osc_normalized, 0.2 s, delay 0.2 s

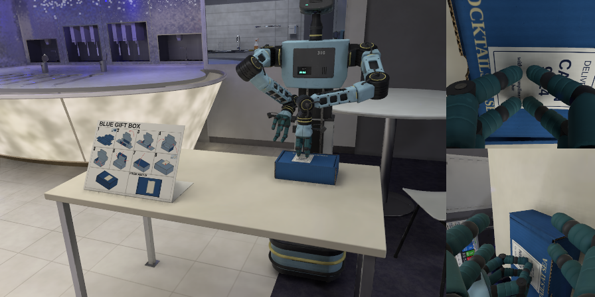R 359 -124 148, 86 -13 -50, -50 0 -86, 60, tips 19 -38 131, 19 38 131, -19 38 131, -19 -37 131. L 441 3 89, 2 0 -100, 100 -5 1, 3, tips 19 13 130, 19 -6 128, -19 -6 128, -19 10 129. Base. Camera 1924 168 612, -89 -32 -32, -33 94 -4

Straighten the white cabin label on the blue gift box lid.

[0.000, 0.000, 0.000, 0.000, 0.000, 0.000, -0.07, 0.000, 0.000, 0.000, 0.000, 0.000, 0.000, 0.000, 0.000, 0.000, 0.000, 0.000, 0.000, 0.000, 0.000, 0.000, 0.000, 0.000, 0.000, 0.75, 0.000, 0.000, 0.000, 0.000, 0.000, 0.000, 0.000, 0.000, 0.000, 0.000, 0.000, 0.000, 0.000, 0.000, 0.000]
